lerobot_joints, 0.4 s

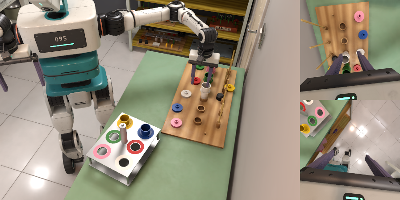R joints 130 41 -95 113 -53 98 -107, 341 -151 317, 0 0 -100, 0 -100 0, 128. L joints 92 101 -84 96 91 -98 -32, 304 595 146, 0 0 -100, -46 -89 0, 59. Torso joints 397. Base. Camera 1232 155 1055, -68 14 -72, 21 98 -1
{"right_j1.pos": 130.4, "right_j2.pos": 40.8, "right_j3.pos": -94.9, "right_j4.pos": 112.6, "right_j5.pos": -53.4, "right_j6.pos": 98.1, "right_j7.pos": -106.9, "right_grip.pos": 100, "left_j1.pos": 91.9, "left_j2.pos": 101.0, "left_j3.pos": -83.9, "left_j4.pos": 95.9, "left_j5.pos": 90.7, "left_j6.pos": -98.0, "left_j7.pos": -32.2, "left_grip.pos": 46, "t1.pos": 397.4, "forward.pos": 0.0, "left.pos": 0.0, "turn_left.pos": 0.0}

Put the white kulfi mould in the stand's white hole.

{"right_j1.pos": 130.4, "right_j2.pos": 40.8, "right_j3.pos": -94.9, "right_j4.pos": 112.6, "right_j5.pos": -53.5, "right_j6.pos": 98.0, "right_j7.pos": -106.9, "right_grip.pos": 100, "left_j1.pos": 91.3, "left_j2.pos": 102.0, "left_j3.pos": -85.5, "left_j4.pos": 89.4, "left_j5.pos": 89.4, "left_j6.pos": -95.7, "left_j7.pos": -40.2, "left_grip.pos": 46, "t1.pos": 397.9, "forward.pos": 0.0, "left.pos": 0.0, "turn_left.pos": 0.0}
